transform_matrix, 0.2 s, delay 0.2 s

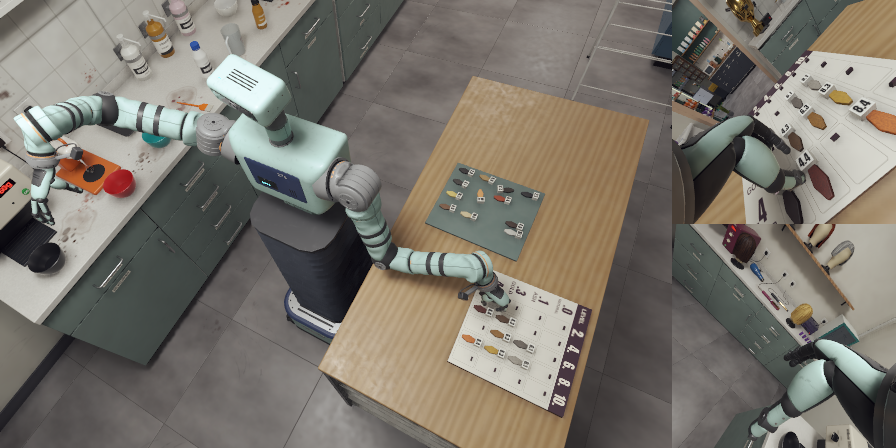R 441 -345 1428, 0 0 -100, 100 0 0, 81, tips 13 -10 103, 18 89 104, 3 90 105. L 30 679 937, 2 -5 -100, 1 -100 5, 18, tips 13 -17 105, 13 -57 106, 6 -36 55. Base. Camera 553 592 2213, -39 -33 -86, -48 87 -12
right matrix: -0.001 1.000 -0.001 0.441 1.000 0.001 0.002 -0.345 0.002 -0.001 -1.000 1.428; gripper: 0.081; thumb: 0.013 -0.010 0.103; index: 0.018 0.089 0.104; middle: 0.003 0.090 0.105
left matrix: 1.000 0.013 0.024 0.030 0.014 -0.999 -0.049 0.679 0.024 0.049 -0.999 0.937; gripper: 0.018; thumb: 0.013 -0.017 0.105; index: 0.013 -0.057 0.106; middle: 0.006 -0.036 0.055
base: 0.000 0.000 0.000

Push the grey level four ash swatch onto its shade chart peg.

right matrix: -0.001 1.000 0.001 0.441 1.000 0.001 0.002 -0.345 0.002 0.001 -1.000 1.428
left matrix: 1.000 -0.019 0.015 -0.058 -0.018 -0.998 -0.052 0.629 0.016 0.052 -0.999 0.952; gripper: 0.025; thumb: 0.013 -0.014 0.105; index: 0.013 -0.064 0.105; middle: 0.006 -0.036 0.062
